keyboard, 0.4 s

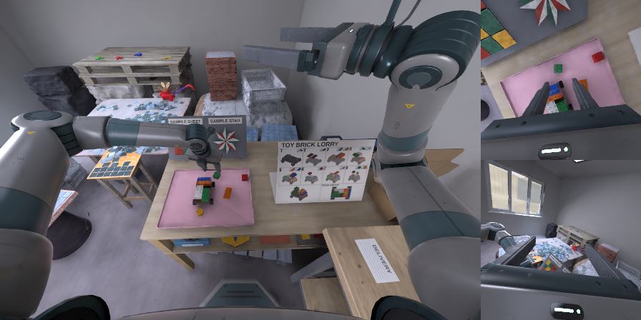R 61 82 417, -76 7 64, 64 -8 77, 128. L -133 584 476, 5 97 25, 97 1 -22, 58. Head 0 47. Camera 712, 0 74 68, 100 0 0

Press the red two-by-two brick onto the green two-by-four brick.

L> d58 f12 w12 k1 e32 l1 x13
